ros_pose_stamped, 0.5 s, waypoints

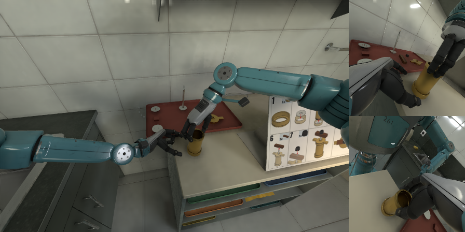R 479 -151 102, 0 -1 -100, -37 93 -1, 49, tips 14 14 124, 24 78 125, 7 78 125. L 493 -91 39, -23 -88 -42, -97 26 -1, 50, tips 15 -2 125, 15 -91 125, 6 -44 74. Base. Head -10 40. Camera 183 -15 456, 75 -13 -64, -17 -98 0
right_pose: {position: {x: 0.4785, y: -0.1509, z: 0.1021}, orientation: {x: 0.188, y: -0.982, z: 0.006, w: 0.002}}
right_gripper: {position: 0.0490}
right_thumb: {thumb_x: 0.0145, thumb_y: 0.0140, thumb_z: 0.1244}
right_index: {index_x: 0.0240, index_y: 0.0779, index_z: 0.1250}
right_middle: {middle_x: 0.0066, middle_y: 0.0780, middle_z: 0.1250}
left_pose: {position: {x: 0.4933, y: -0.0914, z: 0.0385}, orientation: {x: 0.511, y: -0.670, z: 0.330, w: 0.425}}
left_gripper: {position: 0.0504}
left_thumb: {thumb_x: 0.0148, thumb_y: -0.0021, thumb_z: 0.1247}
left_index: {index_x: 0.0153, index_y: -0.0913, index_z: 0.1253}
left_middle: {middle_x: 0.0063, middle_y: -0.0438, middle_z: 0.0740}
base: {forward: 0.0000, left: 0.0000, turn_left: 0.000}
head: {pan: -0.175, tilt: 0.699}

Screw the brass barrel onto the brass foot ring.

right_pose: {position: {x: 0.4788, y: -0.1515, z: 0.0972}, orientation: {x: -0.290, y: -0.957, z: 0.006, w: 0.004}}
right_gripper: {position: 0.0344}
right_thumb: {thumb_x: 0.0170, thumb_y: 0.0469, thumb_z: 0.1165}
right_index: {index_x: 0.0220, index_y: 0.0611, index_z: 0.1225}
right_middle: {middle_x: 0.0062, middle_y: 0.0621, middle_z: 0.1203}
left_pose: {position: {x: 0.4938, y: -0.0914, z: 0.0383}, orientation: {x: 0.514, y: -0.670, z: 0.327, w: 0.426}}
left_gripper: {position: 0.0498}
left_thumb: {thumb_x: 0.0148, thumb_y: -0.0022, thumb_z: 0.1247}
left_index: {index_x: 0.0154, index_y: -0.0913, index_z: 0.1253}
left_middle: {middle_x: 0.0063, middle_y: -0.0438, middle_z: 0.0741}
